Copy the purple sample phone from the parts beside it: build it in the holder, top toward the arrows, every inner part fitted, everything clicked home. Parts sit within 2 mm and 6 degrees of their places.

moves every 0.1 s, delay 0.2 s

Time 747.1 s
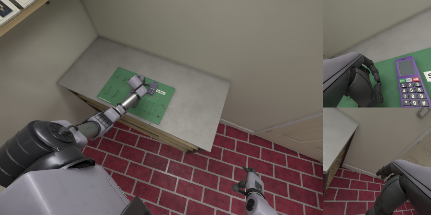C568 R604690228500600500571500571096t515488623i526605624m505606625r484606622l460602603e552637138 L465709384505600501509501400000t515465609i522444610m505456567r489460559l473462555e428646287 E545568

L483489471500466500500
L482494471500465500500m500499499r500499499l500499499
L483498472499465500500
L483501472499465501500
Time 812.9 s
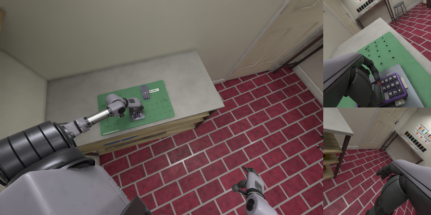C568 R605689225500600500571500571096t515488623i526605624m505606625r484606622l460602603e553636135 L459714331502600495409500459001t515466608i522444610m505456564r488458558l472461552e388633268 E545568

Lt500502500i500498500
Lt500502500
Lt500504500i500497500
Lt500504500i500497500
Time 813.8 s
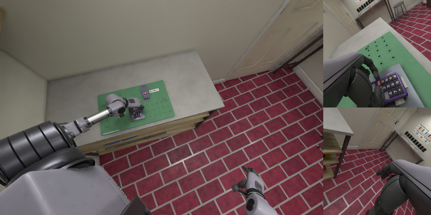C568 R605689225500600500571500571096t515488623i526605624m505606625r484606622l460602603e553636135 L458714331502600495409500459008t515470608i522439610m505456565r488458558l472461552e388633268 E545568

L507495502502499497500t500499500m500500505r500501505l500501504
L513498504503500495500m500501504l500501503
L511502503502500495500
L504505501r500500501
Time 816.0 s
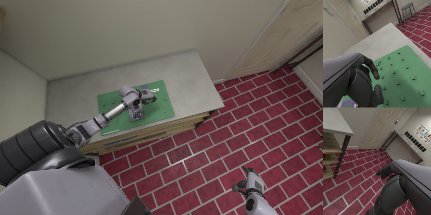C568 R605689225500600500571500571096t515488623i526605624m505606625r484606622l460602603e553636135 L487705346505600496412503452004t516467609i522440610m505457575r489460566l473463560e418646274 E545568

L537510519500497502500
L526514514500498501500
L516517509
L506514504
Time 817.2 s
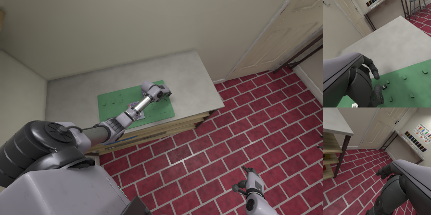C568 R605689225500600500571500571096t515488623i526605624m505606625r484606622l460602603e553636135 L508713357503600496415500447004t516467609i522440610m505457575r489460566l473463560e444647280 E545568

L500513500
hold
hold
L500500500
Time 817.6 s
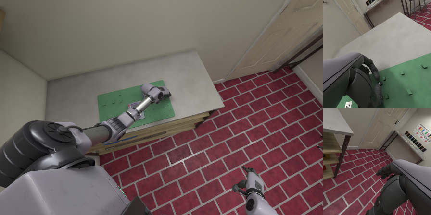C568 R605689225500600500571500571096t515488623i526605624m505606625r484606622l460602603e553636135 L508720357503600496415500447004t516467609i522440610m505457575r489460566l473463560e446647281 E545568

hold
Lt500497500i500502500
Lt500493500i500505500
Li500505500
Li500505500
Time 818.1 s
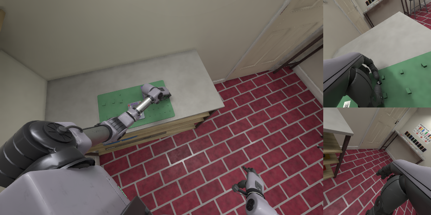C568 R605689225500600500571500571096t515488623i526605624m505606625r484606622l460602603e553636135 L508720357503600496415500447002t516466609i522441610m505457575r489460566l473463560e446647281 E545568

Lt500501499i500501499
Lt501499498i500503498m500500498r500500499l500500499
Lt501497497i500504497m500500497r500500497l500500497
L500496500t501496498m500500497
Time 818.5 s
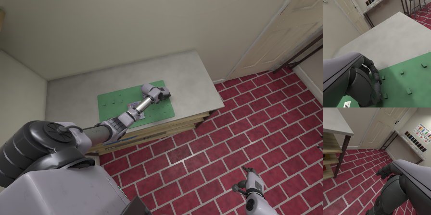C568 R605689225500600500571500571096t515488623i526605624m505606625r484606622l460602603e553636135 L508720357503600496415500447000t515462609i522444610m505457575r489460566l473463560e446647281 E545568

L499490500500501500500m500500497r500500497
L495482498500504500500m500500497r500500497l500500498
L490476494499509500500m500500497l500500498
L481475489499517500500m500500497r500500497l500500498
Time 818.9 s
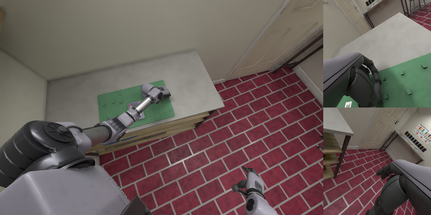C568 R605689225500600500571500571096t515488623i526605624m505606625r484606622l460602603e553636135 L508717357503600496415500448000t515462608i522445609m505457571r489460563l473463557e444647281 E545568

L473477485500525500500
L467482482500530500500m500500497r500499498l500499498
L465487481499532500500
L465491480499532500500
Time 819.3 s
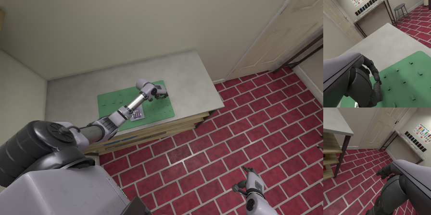C568 R605689225500600500571500571096t515488623i526605624m505606625r484606622l460602603e553636135 L498707352501600496404500474000t515462608i522445609m505457567r489460559l473463555e428646283 E545568

L465494480499532500500m500499499r500499499l500499499
L465497480498532500500
L465498481498532500500
L465500480499532500500
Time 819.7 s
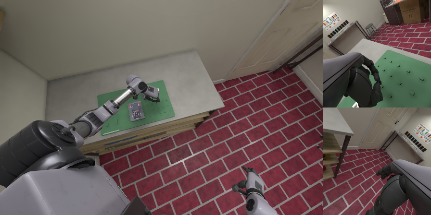C568 R605689225500600500571500571096t515488623i526605624m505606625r484606622l460602603e553636135 L485703344499600496401500514000t515462608i522445609m505457565r488459558l473462553e418642287 E545568

L465502479499533500500
L464504479499533500500
L466505481499531500500
L469507483499529501500
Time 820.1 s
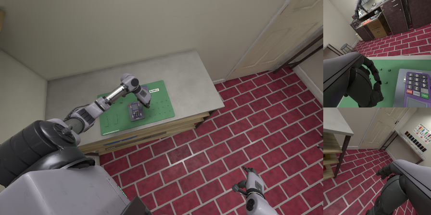C568 R605689225500600500571500571096t515488623i526605624m505606625r484606622l460602603e553636135 L469703335497600497422500562000t515462608i522445609m505456565r488458558l473461552e409637289 E545568

L473509485499524501500
L480513488499519500500
L485516491499513500500
L493515495500507501500
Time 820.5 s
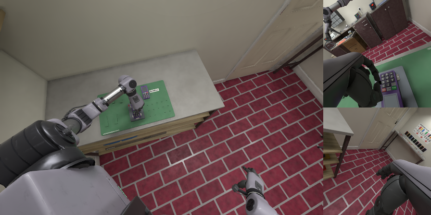C568 R605689225500600500571500571096t515488623i526605624m505606625r484606622l460602603e553636135 L456707328496600498451500587000t515462608i522445609m505456565r488458558l473461552e408637287 E545568

L498511499
L500506500
hold
hold
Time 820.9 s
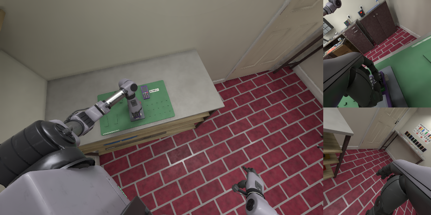C568 R605689225500600500571500571096t515488623i526605624m505606625r484606622l460602603e553636135 L454712326495600498459500591000t515462608i522445609m505456565r488458558l473461552e410639286 E545568

hold
L500502500
L499503500500499500500
L499504500
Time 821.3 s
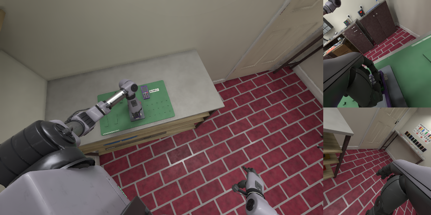C568 R605689225500600500571500571096t515488623i526605624m505606625r484606622l460602603e553636135 L453713326495600498459500591000t515462608i522445609m505456565r488458558l473461552e411640286 E545568

L499504501
L501503501
L501501500
hold
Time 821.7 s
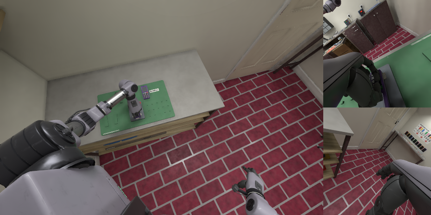C568 R605689225500600500571500571096t515488623i526605624m505606625r484606622l460602603e553636135 L453714326495600498458500591000t515462608i522445609m505456565r488458558l473461552e412640286 E545568

hold
Lt500498499i500502499
Lt500500499i500501500
Lt500501500i500499500
hold
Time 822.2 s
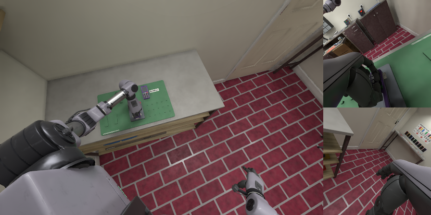C568 R605689225500600500571500571096t515488623i526605624m505606625r484606622l460602603e553636135 L453714326495600498458500591000t515462608i522445609m505456565r488458558l473461552e411640286 E545568

Lt500502500i500498500
Lt500504500i500496500m500501504r500501503l500501503
Lm500500506r500501505l500501505
Lm500500506r500502506
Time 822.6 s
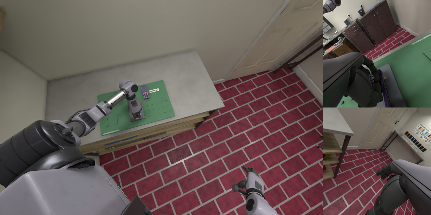C568 R605689225500600500571500571096t515488623i526605624m505606625r484606622l460602603e553636135 L453714326495600498458500591000t515464608i522443610m505456565r488458558l473461552e411640286 E545568

Lm500500505r500501505l500500504
Lm500500504
L500498500r500500502
L500495500
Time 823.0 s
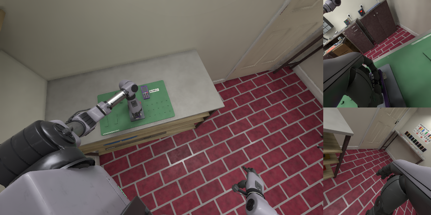C568 R605689225500600500571500571096t515488623i526605624m505606625r484606622l460602603e553636135 L453714326495600498458500591004t515467608i522440610m505457572r489460564l473462558e411640286 E545568

L500494496498500499500
L502496490494500497500
L502500489493500497500
L502504494
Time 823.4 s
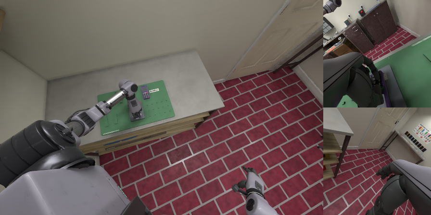C568 R605689225500600500571500571096t515488623i526605624m505606625r484606622l460602603e553636135 L454712325496600496458502591004t515467608i522440610m505456574r489460566l473462559e410639286 E545568

L501506499
L500508500
L500507500
Lt500501502
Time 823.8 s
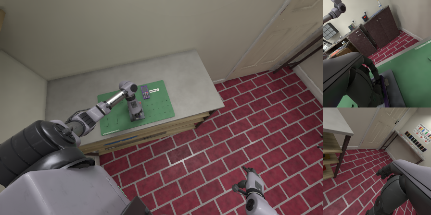C568 R605689225500600500571500571096t515488623i526605624m505606625r484606622l460602603e553636135 L454714322498600491458508591004t515467607i522440610m505456574r489460566l473462559e412640286 E545568

Lt499503503
Lt499503503
Lt499503504
L500501498t499508504i501495501
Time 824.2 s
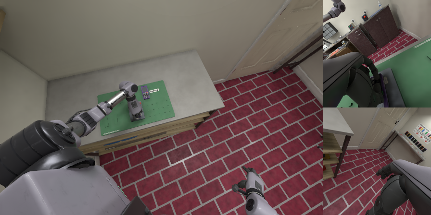C568 R605689225500600500571500571096t515488623i526605624m505606625r484606622l460602603e553636135 L454715323498600491458507591002t516465606i522440609m505456574r489460566l473462559e412640286 E545568

L500495498t499513504i501491501
L501486499500499500500t499518503i501489500
L503476502500498500500t499518501i501490500
L511469507500493499500t500510498i501490499
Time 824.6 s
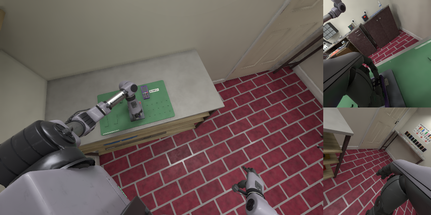C568 R605689225500600500571500571096t515488623i526605624m505606625r484606622l460602603e553636135 L454712322498600491458507590017t515477610i523432610m505456574r489460566l473462559e410639286 E545568

L522464511501486499500t501503498i501493500
L534467517502480500500
L544474522502475500500i500499500
L550483525502471500500t500499500
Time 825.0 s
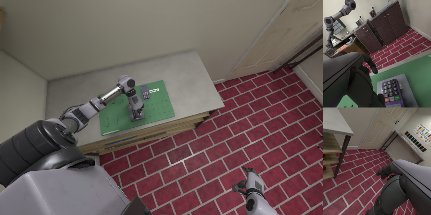C568 R605689225500600500571500571096t515488623i526605624m505606625r484606622l460602603e553636135 L461699326499600493446506584031t515486609i524423610m505456574r489460566l473462559e405635289 E545568

L552489525503470500500
L550494524503471500500
L545497522503474501500
L536499518503478501500
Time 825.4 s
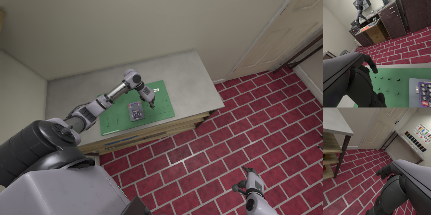C568 R605689225500600500571500571096t515488623i526605624m505606625r484606622l460602603e553636135 L485692338501600496413502550030t516485608i524423610m505456574r489460566l473462559e416639291 E545568

L528498514503483500500
L517499508502490500500
L507500504
L502501501501499500500
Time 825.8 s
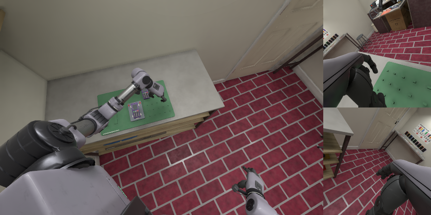C568 R605689225500600500571500571096t515488623i526605624m505606625r484606622l460602603e553636135 L497691344500600499404501527030t516485608i524423610m505456574r489460566l473462559e426643289 E545568

L500500500
hold
hold
hold
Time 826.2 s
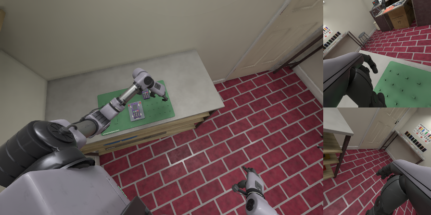C568 R605689225500600500571500571096t515488623i526605624m505606625r484606622l460602603e553636135 L498691344500600500403500526030t516485608i524423610m505456574r489460566l473462559e427643288 E545568

hold
hold
hold
hold
